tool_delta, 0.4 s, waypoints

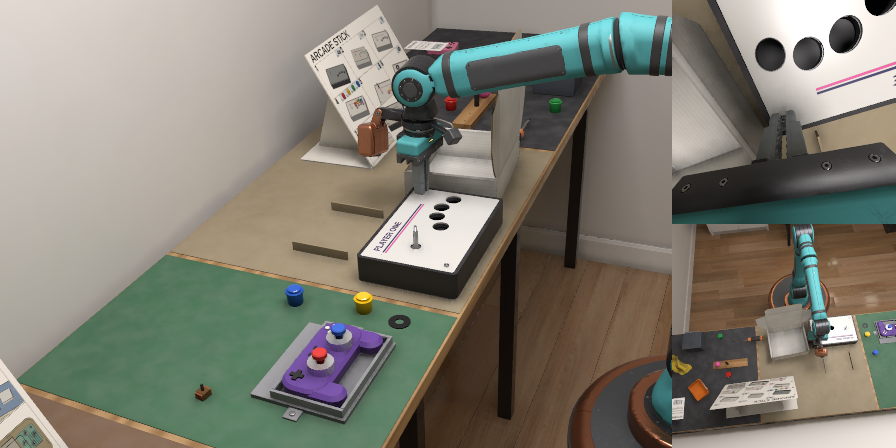R 112 760 1463, 0 100 0, -54 0 -84, 7. Base. Camera 1680, -4 49 87, 100 8 0

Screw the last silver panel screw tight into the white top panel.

R500500500500500511493 B500500500
